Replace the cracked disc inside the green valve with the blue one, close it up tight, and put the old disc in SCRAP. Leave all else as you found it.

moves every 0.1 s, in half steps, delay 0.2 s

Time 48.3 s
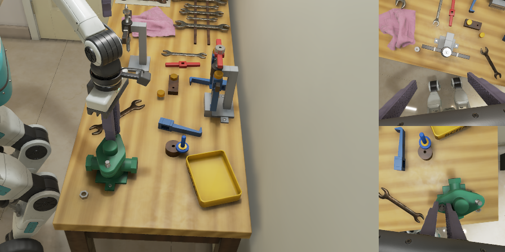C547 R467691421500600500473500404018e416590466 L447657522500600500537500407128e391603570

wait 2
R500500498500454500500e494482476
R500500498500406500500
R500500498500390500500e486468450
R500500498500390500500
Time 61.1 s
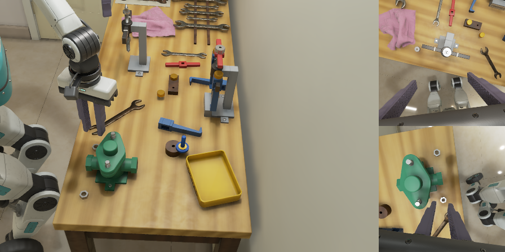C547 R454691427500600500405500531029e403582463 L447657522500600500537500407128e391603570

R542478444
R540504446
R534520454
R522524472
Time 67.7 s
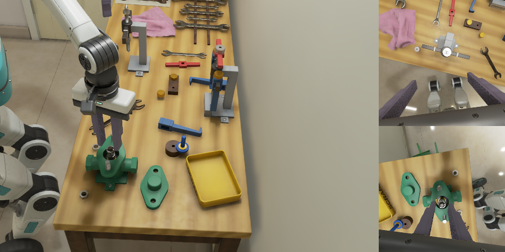C547 R467686410500600500405501531031e416584454 L447657522500600500537500407128e391603570

hold
R500516500
R500532500
R500536500
R500530500
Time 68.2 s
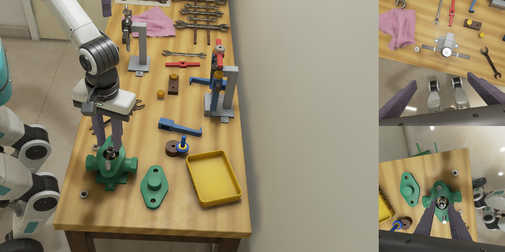C547 R466689410500600500405500531031e418585453 L447657522500600500537500407128e391603570

R500518500
hold
hold
R500498500500500500484
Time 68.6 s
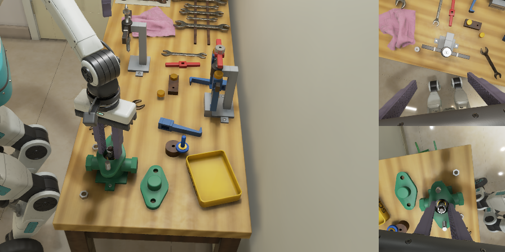C547 R467694410500600500405500531031e420586452 L447657522500600500537500407128e391603570

hold
hold
hold
hold
hold
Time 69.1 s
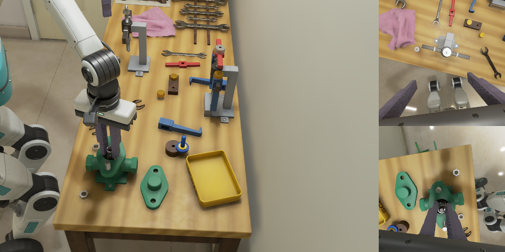C547 R467694410500600500405500531019e420586452 L447657522500600500537500407128e391603570

R500500500500500500494
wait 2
R500486500
R500470500
R500458500
R500454502
R506458508
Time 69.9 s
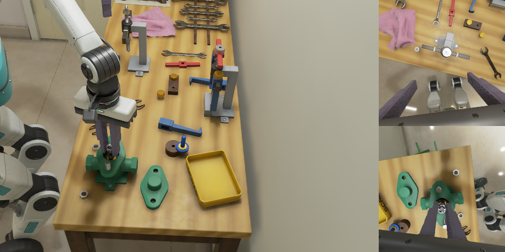C547 R467690410500600500405500531019e417585453 L447657522500600500537500407128e391603570

R514468516
R532492532
R546518550
R554542558
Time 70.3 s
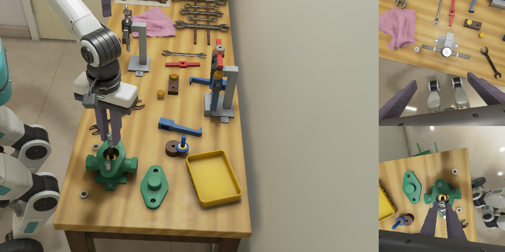C547 R469682412500600500405500531019e416585456 L447657522500600500537500407128e391603570

R554558558
R542572546
R528580530
R514574514
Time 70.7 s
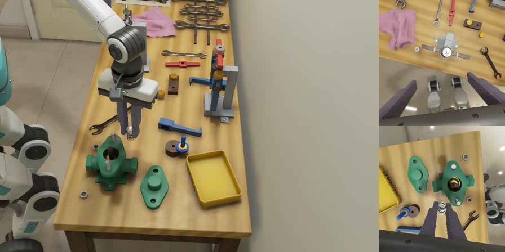C547 R480692424499600499405499531019e424593461 L447657522500600500537500407128e391603570

R504560504
R500540500
R498522500500500500512
R498510500
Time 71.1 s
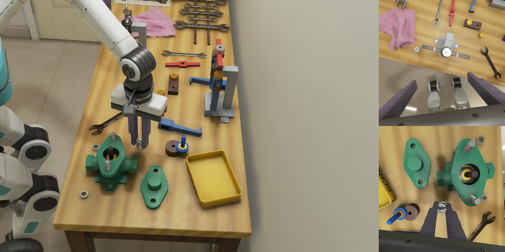C547 R483707427500600500405500531019e430598460 L447657522500600500537500407128e391603570

hold
hold
hold
hold
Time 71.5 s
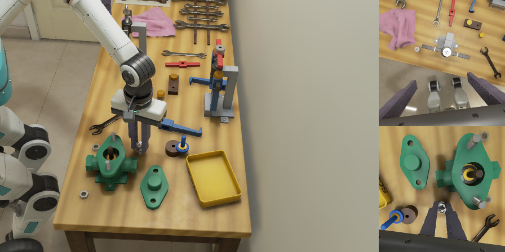C547 R483709427500600500405500531019e430599460 L447657522500600500537500407128e391603570

hold
hold
R502484500
R500466500
R498442496
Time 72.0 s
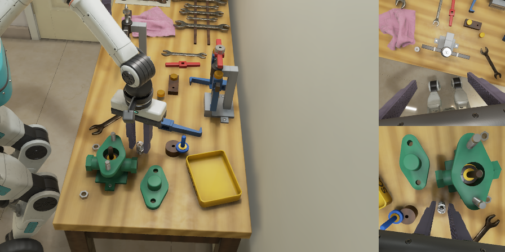C547 R483709427499600500405500531031e431599460 L447657522500600500537500407128e391603570

R492422492
R482414480
R470420466500500500495
R456440452
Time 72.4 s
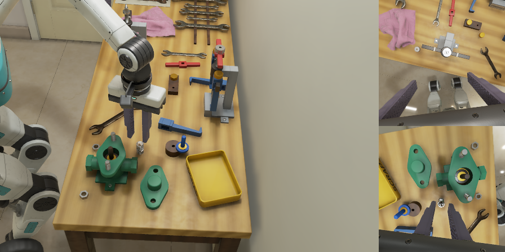C547 R482694426500600500405500531031e425594461 L447657522500600500537500407128e391603570

R446462444
R448488446
R458508454
R474518470
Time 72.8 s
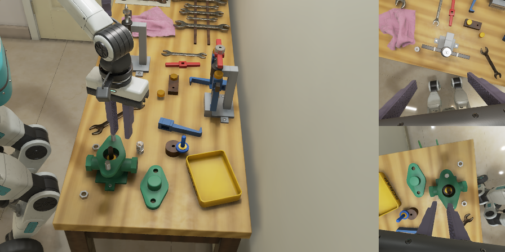C547 R470683414500600500405500531026e416585456 L447657522500600500537500407128e391603570

R488520486
R496514496
hold
hold
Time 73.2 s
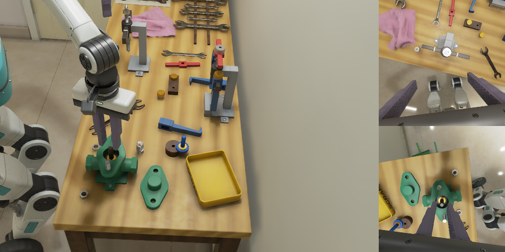C547 R467687410500600500405500531026e416584454 L447657522500600500537500407128e391603570

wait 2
R500516500
R500532500
R500536500
R500530500
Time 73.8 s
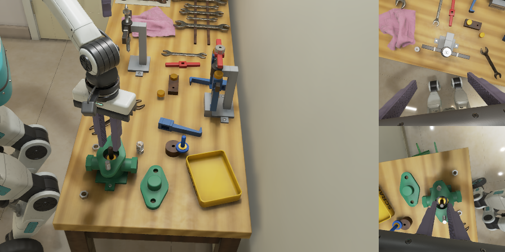C547 R466689410500600500405500531026e418585454 L447657522500600500537500407128e391603570

R500516500
hold
hold
R500500500500500500481
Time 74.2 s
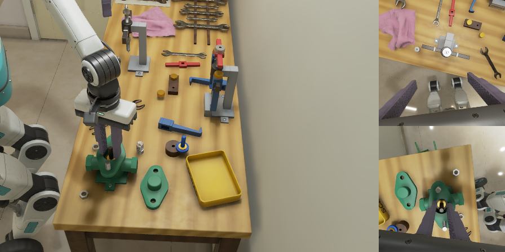C547 R467694410500600500405500531026e420586453 L447657522500600500537500407128e391603570

hold
hold
hold
hold
hold
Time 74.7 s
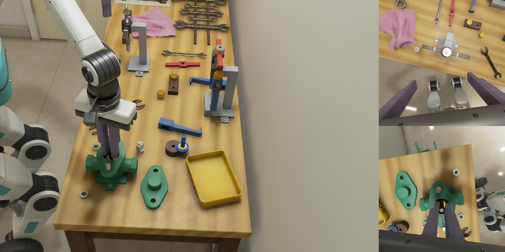C547 R467694410500600500405500531011e420586453 L447657522500600500537500407128e391603570

hold
R500500500500500500496
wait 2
R500484500
R500466500
R500450500
R502444500
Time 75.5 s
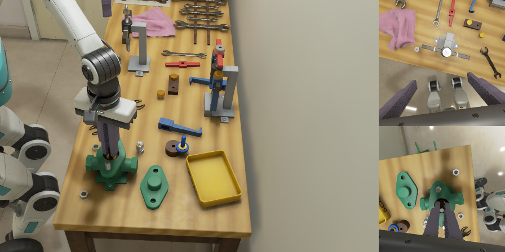C547 R467691410500600500405500531011e418585453 L447657522500600500537500407128e391603570

R516454500
R532470500502500498500
R558486498508502494500
R582496495514504488500
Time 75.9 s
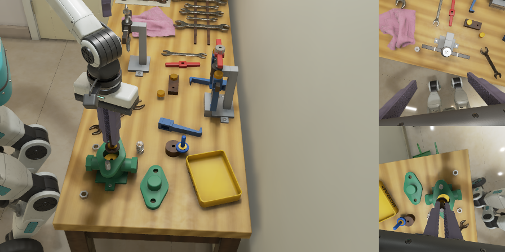C547 R470681410500600500405500531011e416584454 L447657522500600500537500407128e391603570

R592506493520504482500
R596510493524504478500
R596512493526506478500
R596516493528506478500
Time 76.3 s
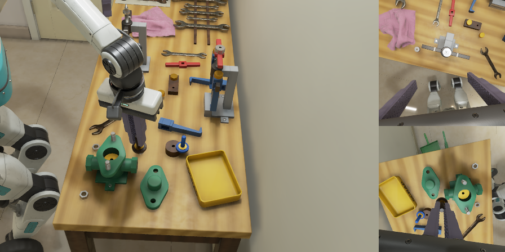C547 R489681409512598514406506534011e425587440 L447657522500600500537500407128e391603570

R596520493528504478500
R596522493526506478500e544546434
R596526493526506478500e554564456
R594530493526506478500e556576466
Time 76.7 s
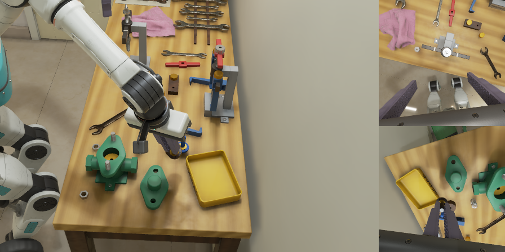C547 R510685407527591533409512540011e434595424 L447657522500600500537500407128e391603570

R582532493526506478500e548574464
R566532494528504480500e536572464
R542528494524504482500e526558468
R522526496520504484500e516540476
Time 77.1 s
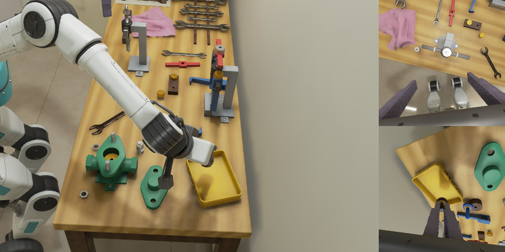C547 R528692406540578548413517546011e445611416 L447657522500600500537500407128e391603570

R510514498512502490500e508522488
Re502508496
hold
hold
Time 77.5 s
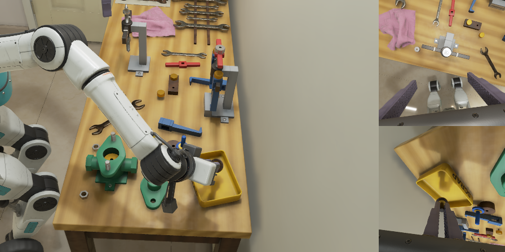C547 R531695405547569555415519549011e447617412 L447657522500600500537500407128e391603570

R500510498
R502522494e510522502
R502532494e514530508
R500534498e514530512
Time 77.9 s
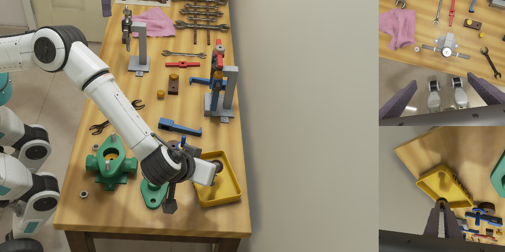C547 R531698404547570555415519549011e448619412 L447657522500600500537500407128e391603570

R500526502e510522510
R500518500500500500515e506516508
Re504510504
R500502500
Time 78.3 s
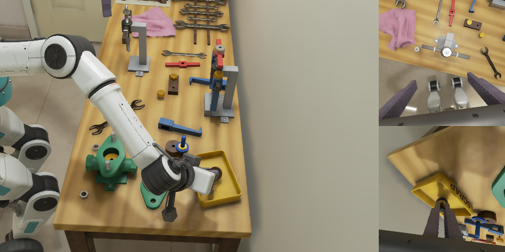C547 R531704404547569555415519549011e451625414 L447657522500600500537500407128e391603570

hold
hold
hold
hold
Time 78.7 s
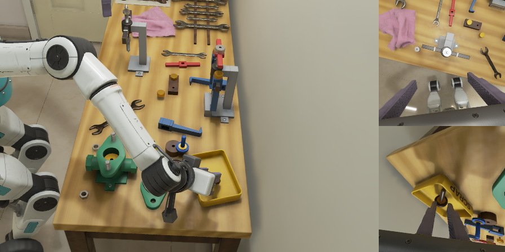C547 R531704404547570555415519549026e451625415 L447657522500600500537500407128e391603570

R498490498492500506500
R496478496484498512500
R496468498476496514500
R492464502474496518500
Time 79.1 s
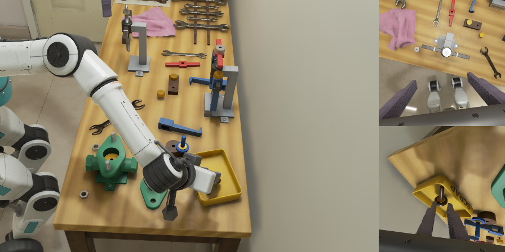C547 R531702404543575551414518547026e451623417 L447657522500600500537500407128e391603570

R484464518474496518500
R472466536472496518500
R460470556472496520500
R455476568474494520500
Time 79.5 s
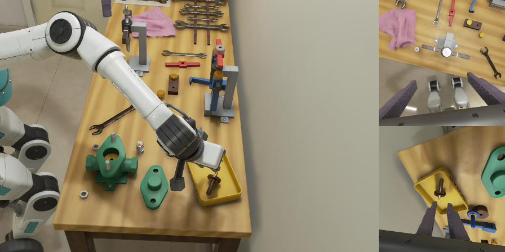C547 R527694407531588535410515541026e450618431 L447657522500600500537500407128e391603570

R453486570474494520500
R454492566474496522500
R460502556474496522500
R466512540476494522500
